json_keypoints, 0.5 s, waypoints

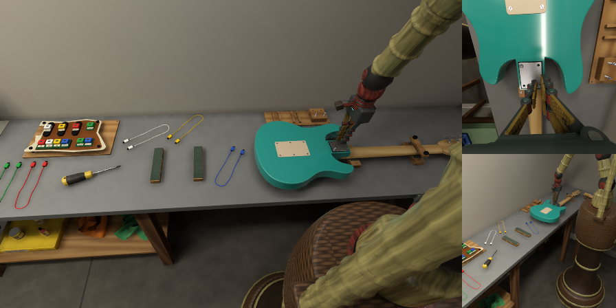R 542 -143 104, -1 0 -100, 100 2 -1, 7. Base. Camera -89 362 832, 62 -7 -78, -7 -100 3
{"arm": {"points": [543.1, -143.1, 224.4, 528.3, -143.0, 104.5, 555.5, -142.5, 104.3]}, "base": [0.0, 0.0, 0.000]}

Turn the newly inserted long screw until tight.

{"arm": {"points": [549.6, -147.9, 224.5, 545.7, -138.0, 104.5, 553.1, -156.6, 104.4]}, "base": [0.5, -0.4, 0.000]}
